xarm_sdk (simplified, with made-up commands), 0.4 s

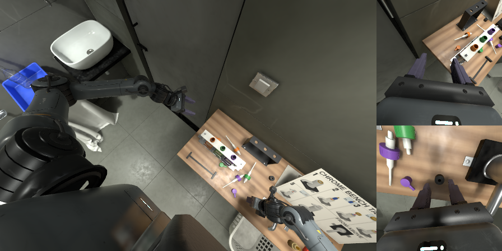R 320 -327 957, 0 0 -100, 33 -94 0, 44. L 468 240 1116, 47 -57 -67, -77 -64 0, 61. Base. Camera 200 34 1816, 24 21 -95, 66 -76 0
right.set_servo_cartesian([320.2, -326.8, 956.9, -179.8, 0.0, 19.3])
right.set_gripper_position(398)
left.set_servo_cartesian([468.4, 239.9, 1115.8, 179.8, -47.9, -50.0])
left.set_gripper_position(550)
base.move(0.0, 0.0, 0.0)

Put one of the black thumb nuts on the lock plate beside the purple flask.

right.set_servo_cartesian([319.6, -327.6, 947.5, -179.8, 0.0, 19.3])
left.set_servo_cartesian([468.9, 240.1, 1115.6, 179.9, -47.8, -50.2])
base.move(0.1, 0.0, 0.0)
